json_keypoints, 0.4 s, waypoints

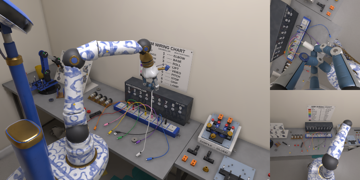R 474 -156 1236, 22 -16 -96, -98 -2 -22, 14, tips 0 28 101, 8 1 142, -9 1 143. Base. Camera -372 -681 1841, 67 52 -53, 62 -79 1
{"arm": {"points": [447.4, -136.7, 1351.3, 490.3, -155.8, 1239.6, 457.1, -156.5, 1232.1], "thumb": [0.0, 27.9, 101.1], "index": [8.3, 1.0, 142.4], "middle": [-8.6, 1.5, 142.8]}, "base": [0.0, 0.0, 0.000]}

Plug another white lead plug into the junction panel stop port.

{"arm": {"points": [488.3, -123.5, 1306.4, 543.5, -164.7, 1207.6, 527.2, -176.1, 1205.3], "index": [-4.8, 0.8, 135.7], "middle": [4.5, 0.3, 135.8]}, "base": [0.0, -0.1, 0.000]}
